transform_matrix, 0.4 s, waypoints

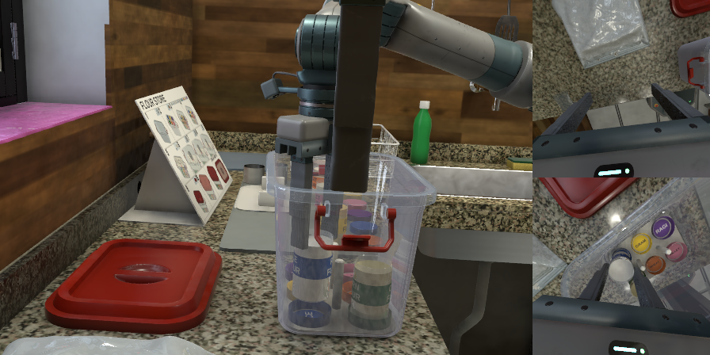R 518 237 136, 0 0 -100, -60 -80 0, 53. L 481 556 310, 0 0 -100, 0 -100 0, 128. Base. Camera 485 1005 392, 13 -96 -23, -99 -14 4
right matrix: 0.802 -0.597 0.000 0.518 -0.597 -0.802 -0.001 0.237 0.001 0.001 -1.000 0.136; gripper: 0.053
left matrix: 1.000 0.001 -0.001 0.481 0.001 -1.000 -0.002 0.556 -0.001 0.002 -1.000 0.310; gripper: 0.128
base: 0.000 0.000 0.000

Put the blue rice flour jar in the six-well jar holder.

right matrix: 0.802 -0.598 0.002 0.517 -0.598 -0.802 0.002 0.237 0.000 -0.002 -1.000 0.105; gripper: 0.047
left matrix: 1.000 0.001 0.000 0.480 0.001 -1.000 -0.001 0.556 0.000 0.001 -1.000 0.310
